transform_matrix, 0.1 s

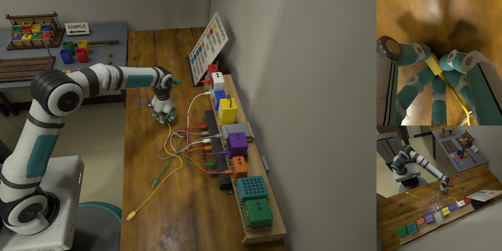R 504 414 17, -1 3 -100, 33 -94 -4, 22, tips 0 -30 146, 13 -4 146, 8 10 146, -8 11 146, -13 -3 147. Base. Camera 511 -348 906, 8 62 -78, 99 -12 1
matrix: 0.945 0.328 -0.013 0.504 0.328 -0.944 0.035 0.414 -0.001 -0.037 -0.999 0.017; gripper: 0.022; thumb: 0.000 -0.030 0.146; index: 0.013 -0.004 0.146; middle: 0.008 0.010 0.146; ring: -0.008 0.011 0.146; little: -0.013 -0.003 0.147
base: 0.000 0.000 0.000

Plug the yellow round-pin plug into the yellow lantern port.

matrix: 0.945 0.327 -0.011 0.505 0.327 -0.944 0.030 0.412 -0.001 -0.032 -0.999 0.021; gripper: 0.005; thumb: 0.000 -0.028 0.146; index: 0.009 -0.003 0.145; middle: 0.005 0.007 0.144; ring: -0.007 0.010 0.145; little: -0.008 -0.002 0.144
